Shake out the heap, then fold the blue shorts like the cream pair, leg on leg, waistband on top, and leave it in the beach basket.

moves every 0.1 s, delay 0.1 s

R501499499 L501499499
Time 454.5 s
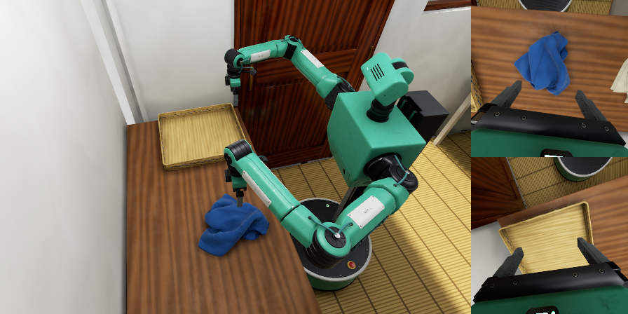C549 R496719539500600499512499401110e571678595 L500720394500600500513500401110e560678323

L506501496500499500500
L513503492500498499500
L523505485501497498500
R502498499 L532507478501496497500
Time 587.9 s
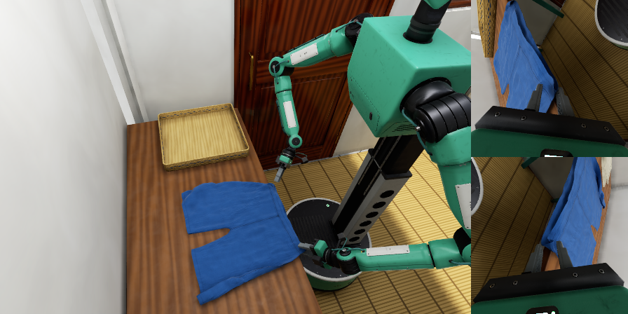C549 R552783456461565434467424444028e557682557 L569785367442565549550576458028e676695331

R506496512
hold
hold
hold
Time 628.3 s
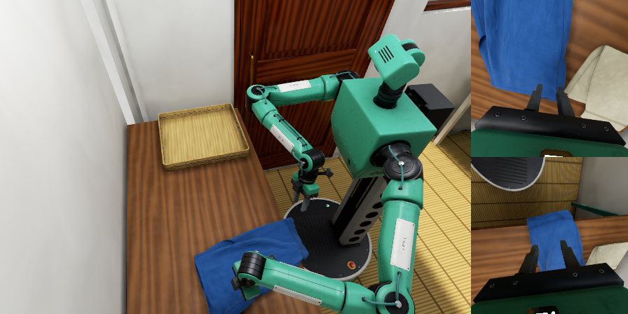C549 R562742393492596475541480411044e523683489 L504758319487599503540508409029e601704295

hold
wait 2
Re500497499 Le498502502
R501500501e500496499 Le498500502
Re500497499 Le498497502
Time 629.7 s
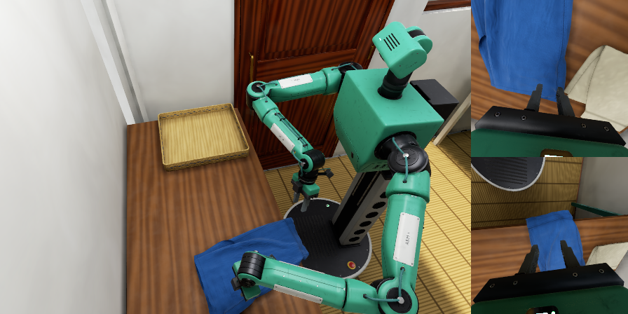C549 R562743393492596475541480411044e523677489 L504758319487599503540508409029e601696297

Re502492499 Le498488504
Re502492499 Le497488504
Re502493499 Le497489504
R501500501e502493499 L501499501e497489504
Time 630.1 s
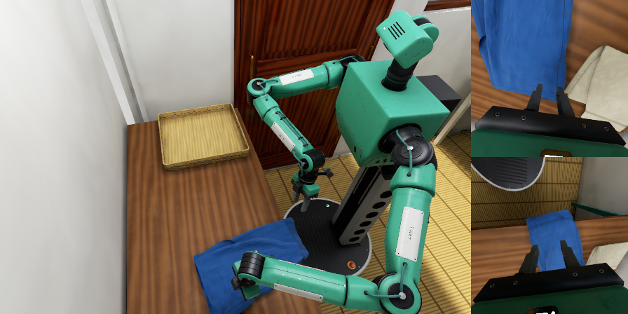C549 R562743393492596475541480411044e524674488 L504758319487599503540508409029e601692298

Re502493499 Le497489505
Re503493499 Le497489505
Re503492499 Le496488505
Re503492499 Le496488505
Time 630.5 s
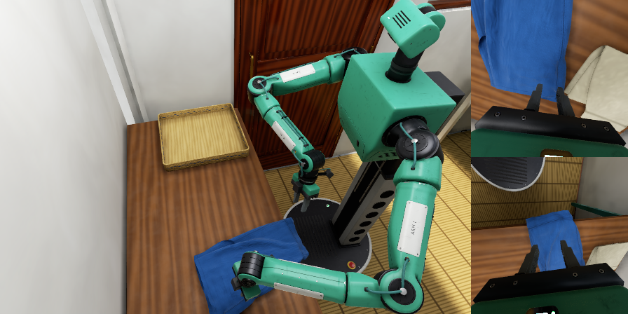C549 R562743393492596475541480411044e525670488 L504758319487599503540508409029e601685299

Re503492499 Le496489506
Re503491499 Le496488506
Re503492499 Le496489506
R502499502e503493499 Le496490506
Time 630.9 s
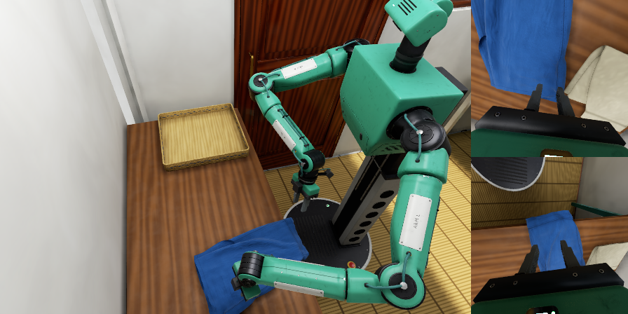C549 R562743393492596475541480411044e526666488 L504758319487599503540508409029e600680301

Re504492499 L501498501e496490506
Re504492499 Le496489507
R501499501e504491499 L501498502e495489507
Re504491498 Le495489507
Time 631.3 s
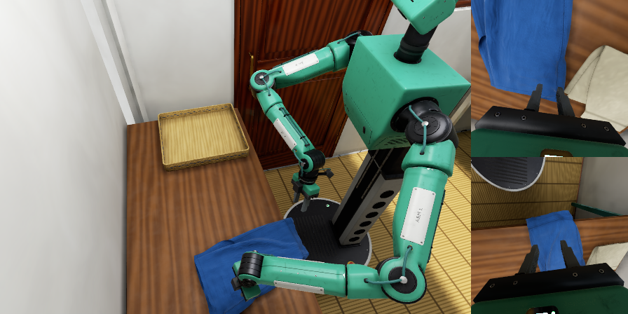C549 R562743393492596475541480411044e527664488 L504758319487599503540508409029e599677303

Re503493499 Le496492506
R501498501e503495499 L501498501e496494505
Re502497499 Le497496504
hold
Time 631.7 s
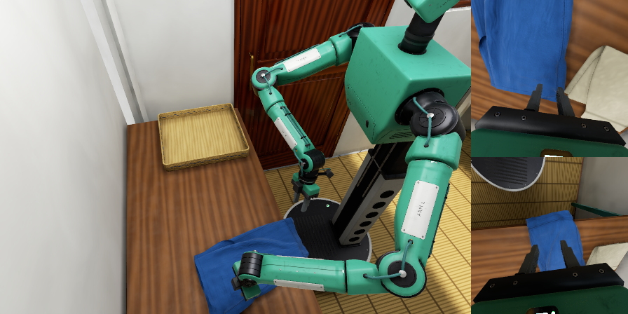C549 R562743393492596475541480411044e529660487 L504758319487599503540508409029e598672305

Re501498499 Le498499503
hold
hold
hold
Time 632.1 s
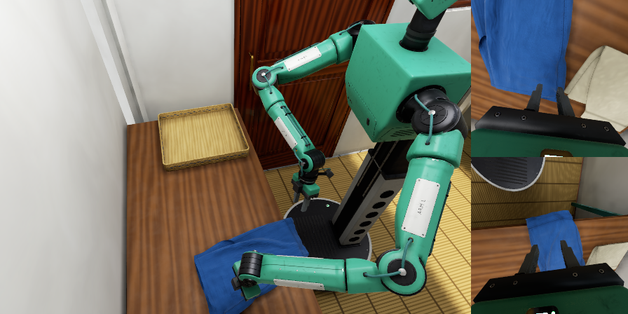C549 R562743393492596475541480411044e529660487 L504758319487599503540508409029e598672305

hold
R501498502500497502500 L504497502502497501503
R502499503501494505500 L508496503503494502500
R503500505501490508500 L514495504505491503500
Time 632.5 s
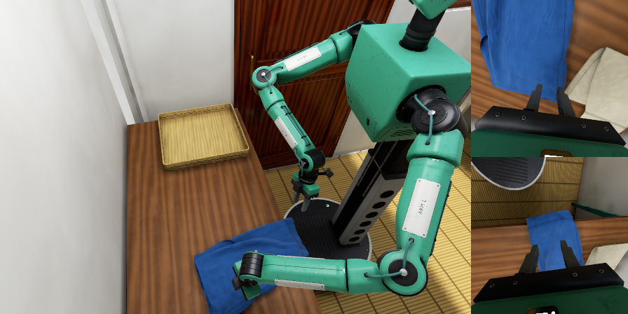C549 R562742393491596474543481412044e529660487 L504758319486599505542510410032e599672305

R503500505501487510500 L517494507506489504500
R502501506502486511500 L519495508507488505500
R502502506502486511503 L519495510507488505503
R502503506502486511500e499489491 L520496511507488505500
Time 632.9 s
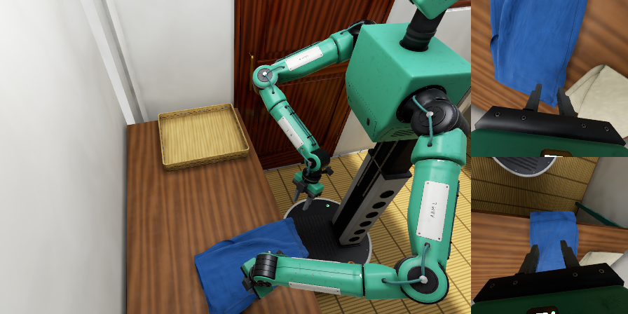C549 R563743395481595474563492423047e529656483 L512756322478597511556522420035e610669299

R502504506502486510500e500490490 L520496512507488505500
R501505507502486510500e501491489 L521497512507487505500
R501505506501486511500e501495492 L522496513507487505504
R501505506501486511500e502503497 L523497514508488505500
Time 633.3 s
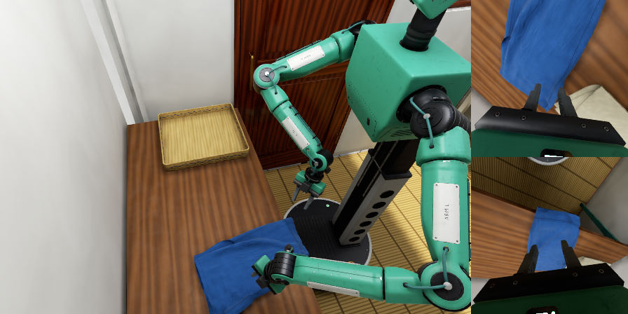C549 R563745397473592472576503435047e529653480 L519755326470594515567532433039e618667296

R501506506502486511500e503513503 L523497515508488505500
R501507506502486511500e503516506 L523497515507488505500
R500508506502486511500e503516507 L524497517507488505503
R500508506501486510500e503515508 L525497517507488505500
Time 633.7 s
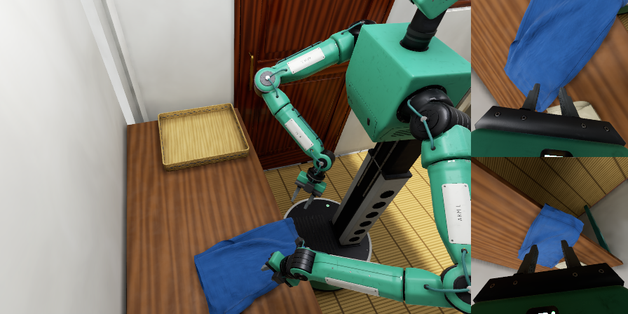C549 R563749399464588468587519455047e530658481 L530754333459589519575545452042e630662293

R500508506501486511503e504517509 L526497517507488504500
R500509505502486511500e504518510 L525497517507488504500
R500509505502486511500e504517510 L525498518507488505503
R500510505501486511500e504516511 L527498518507487505500
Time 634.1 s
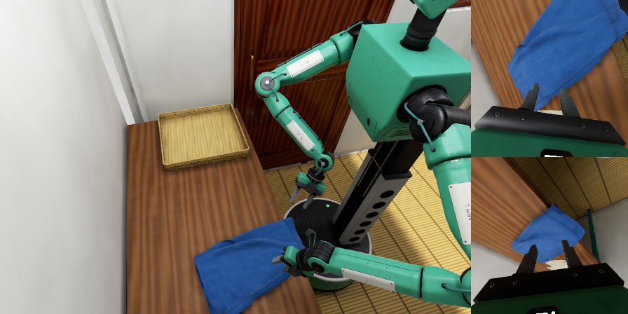C549 R562753401459583462591533474050e532665485 L540754339450584520579554470045e638660291

R500509506501486511500e504516512 L527498519508487505500
R499510506502486511500e504515513 L527500519507487505500
R500511505502486510503e505515513 L527503520507488505505e532517510
R500511504501488509500e505513511 L523505520506490504500e542530520
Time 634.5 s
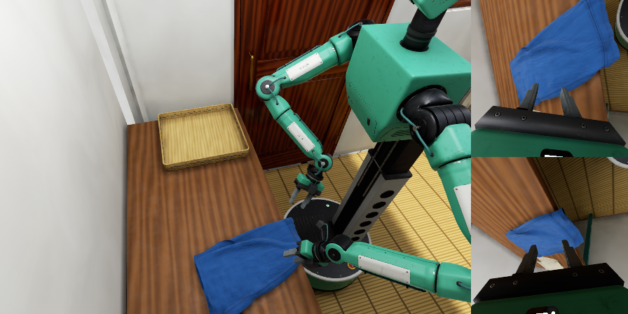C549 R562757403455578456588546491051e533670489 L550754346442579519578561488050e646661292

R500512505501490507500e505512510 L521509517505492503500e550540530
R500510504501492507500e504511508 L520511514504492503500e552542537
R500513504501491507500e505513509 L522515517504491504500e557546550
R498517504501489509500e507515511 L525520522505490504500e563550568
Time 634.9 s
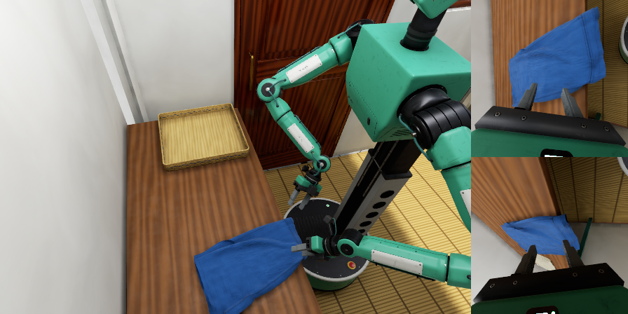C549 R562762404454574451583555505053e535676493 L558758353436575517576565502050e666675303

R498521506501487510503e508517514 L530526526506489504505e564548584
R499523506501486510500e510518514 L533530529506488505500e558539593
R499523506501487509500e510517514 L531530529506488504500e546527586
R499518504501490508500e508513510 L524523523505491503500e529515565
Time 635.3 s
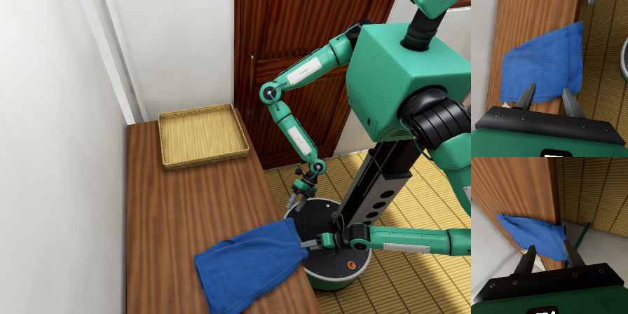C549 R561772406454568443571567522056e539684500 L572771365428569512569569522055e696696344

R499512503501493505500e506509507 L515515515503494502500
L507507507
hold
R501499500 L501499501
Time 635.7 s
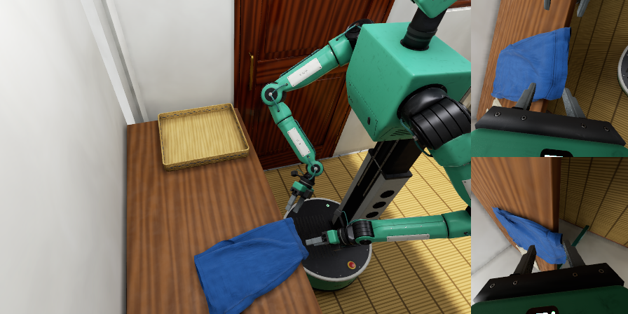C549 R560775406455567441566569527056e541687502 L576775368426567510567569527055e700697355

hold
hold
hold
L501500500
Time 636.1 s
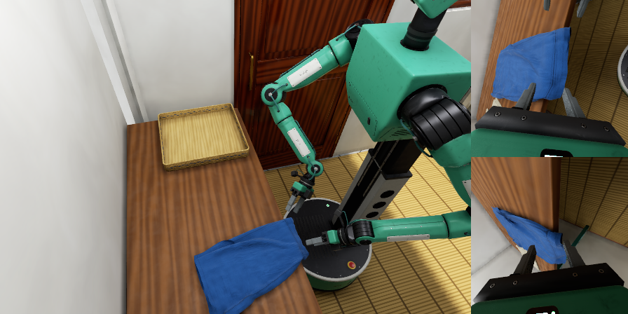C549 R560775406455567441567569527056e541687502 L576775368427567510567569527055e700697355

L501500499
hold
hold
hold
R500501500500500500506e503504502 L499502501500500501508
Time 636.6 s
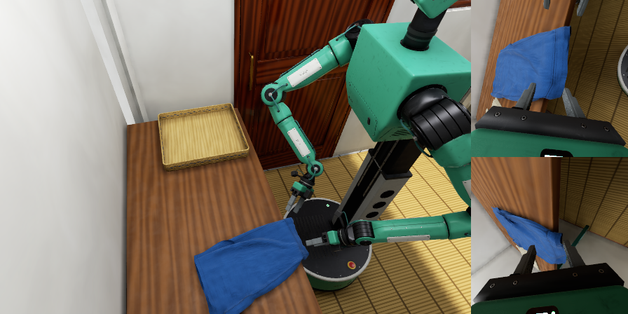C549 R560775406455567441567569527056e541687502 L576775368427567510567569527055e700697354

R500504498500500500518e506508504 L498505501500500501521e497505504
R499508497e509512504 L497508500e495507506
R499510496500500501513e510512503 L496510500500500500514e493508506
R499511496e510512502 L495511499e492509504
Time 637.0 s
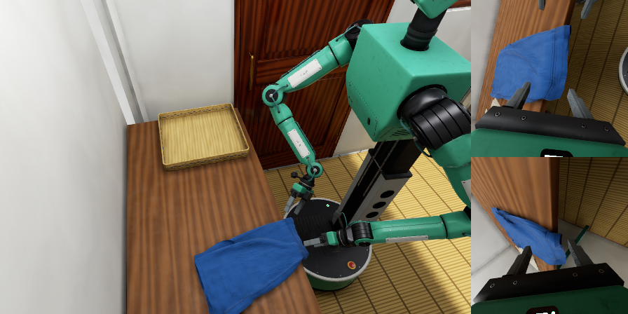C549 R560778405455567441567569527084e544691503 L575778368426567510566570527086e698699356

R499511495499500500512e510512502 L495512499500500500513e492509504
R499511495e511512502 L495512500
R498511496500500500506e511512502 L495511500500500500507
R499509497e510511502 L496509500e493507504
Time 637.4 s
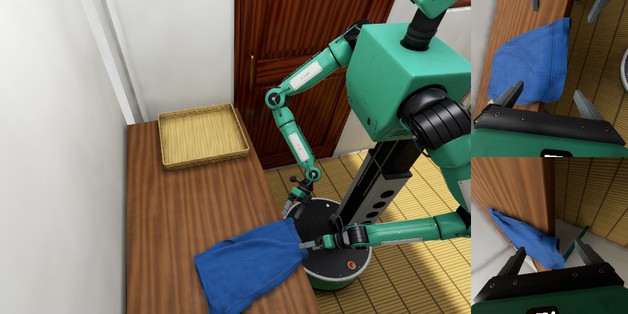C549 R559783403455566441566570527105e549696504 L572783367426566510566570527110e695703357

R500506498e508509503 L497507500
R500503500
hold
hold
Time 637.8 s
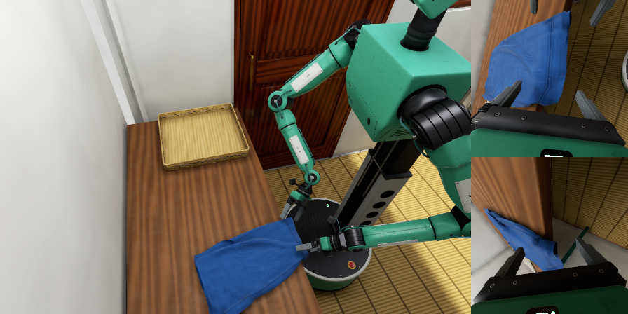C549 R559785402455567441566569527105e551698505 L571786367426566510566570527110e693704358

hold
L499503500
L496507500e494505505
L493510500e490509508
L490511500e488511508
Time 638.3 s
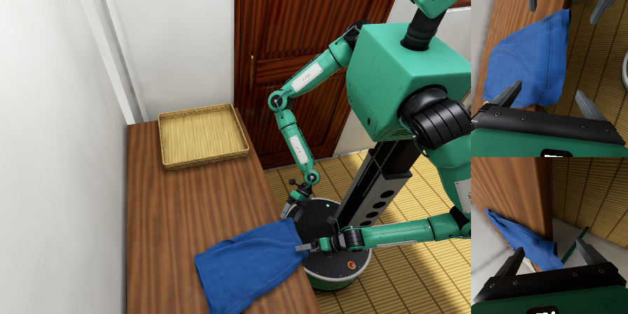C549 R559785402455567441566570527105e551698505 L570788367426567510566570527110e691706360

L488510500e487511506
L487506499e487510505
L485503498e486509503
L482501498e485509501
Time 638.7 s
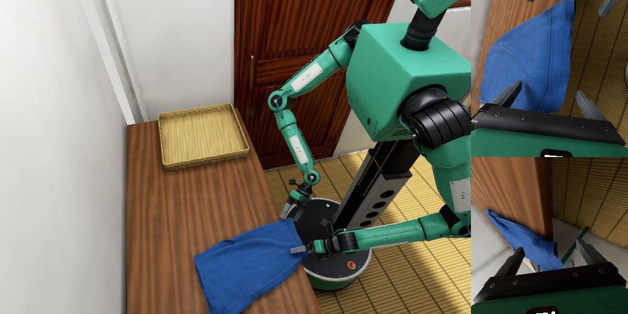C549 R559785402455567441566570527105e551698505 L565792366426567510566570527110e687709361

L483500498e486508500
L486498498e488506500
L491494498e494503501
L495488499e499501502
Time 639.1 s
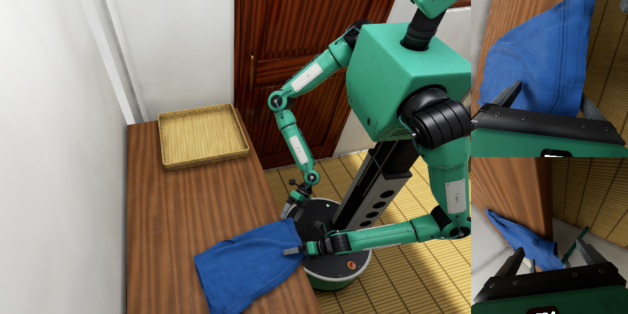C549 R558785402455567441566570527105e551698505 L558792365426567510566569528110e681712362

L498483500e504499503
L500480500500500500483e506498504
L501478501e507497504
L504480502500500500463e509496504
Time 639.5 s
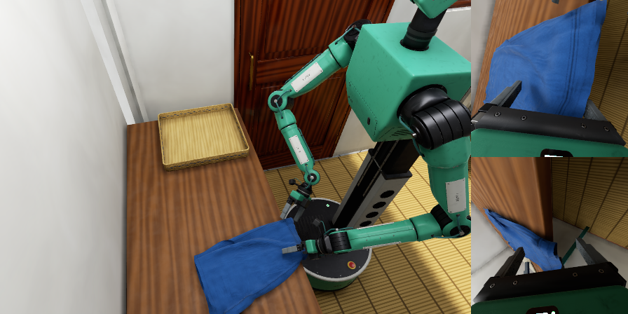C549 R559785402455567441566570527105e551698505 L557785364426567510567569528094e684712363

L508486504e510496504
L508490505500499501476e509496504
L510496505e509496503
L510499505e507496502
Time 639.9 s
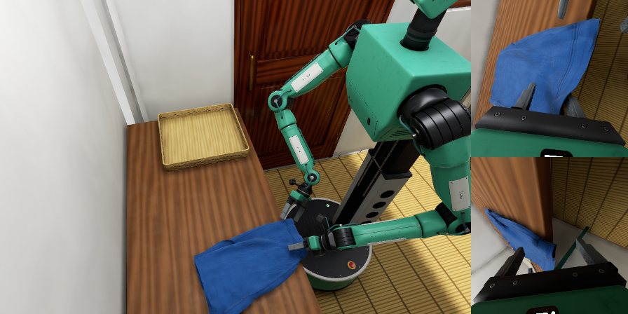C549 R559785402455567441566570527105e551698505 L560780366426567510566569528048e688710365

Le504498501
L503499502
hold
hold
L500501501499500500488
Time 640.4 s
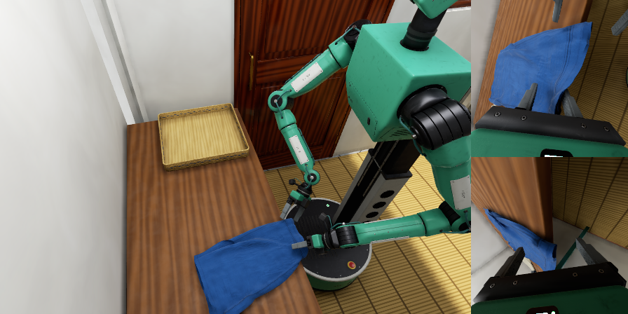C549 R559785402455567441566570527105e551698505 L562780367426567510566569528048e689709365

L499503501499501500477
L498504501
L498503501500500500473
L498502503
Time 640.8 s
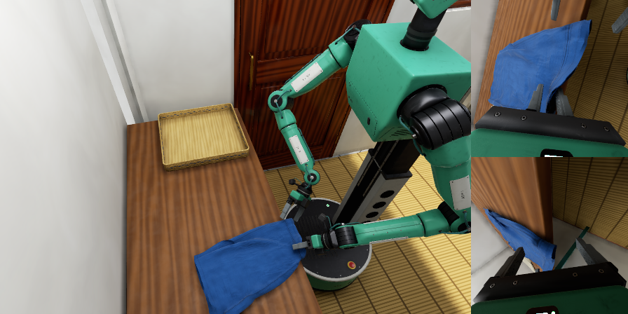C549 R559785402455567441566570527105e551698505 L561782367426567510567569527015e688710365

L498502503
hold
hold
hold
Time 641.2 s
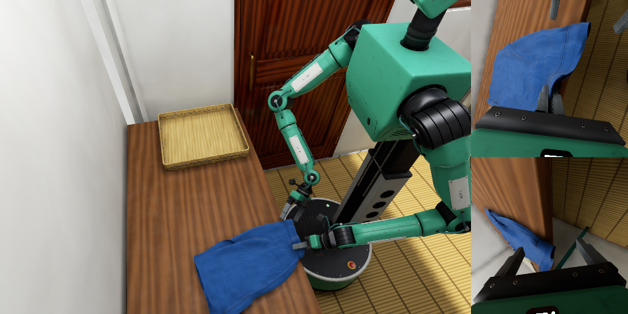C549 R559785402455567441566570527105e551698505 L560783367426567510567569528005e687710365

R501500500 L504500502
R500501499500500500503 L507500502
R499502499 L510500503e507496504
R499503499 L512500503e508496506
R499503499 L514501504e510495505
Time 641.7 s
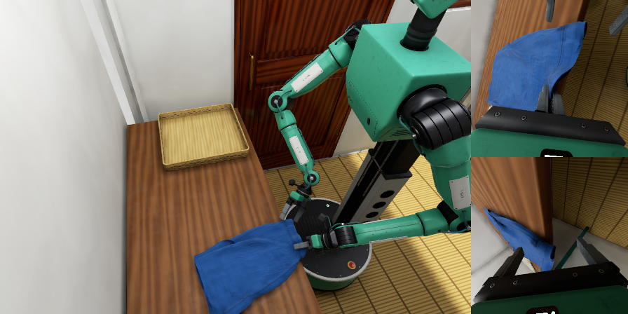C549 R558786401455567441566569527108e551698504 L563783368426567510567569528005e690709367

R500503498 L514500504e510494502
R499503498 L514500504e509494501
R499504498 L514501504e509494501
R500503499 L512500503e507495502
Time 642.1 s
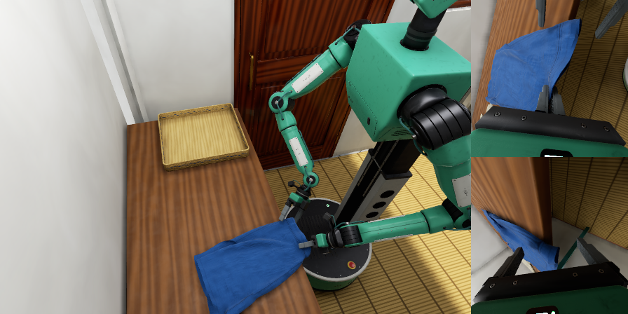C549 R557788400455567441566570527108e552699503 L569784369426567510567569528005e694706368

R500501500 L509500502e505497504
R500500500 L505500502e503499504
Le501500502
hold
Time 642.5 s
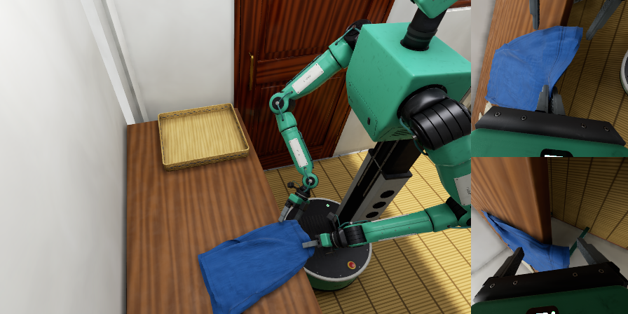C549 R557789400455567441567569527108e552699502 L571784370426567510566569527005e695706369

hold
R500501498
R500502494
R498502490
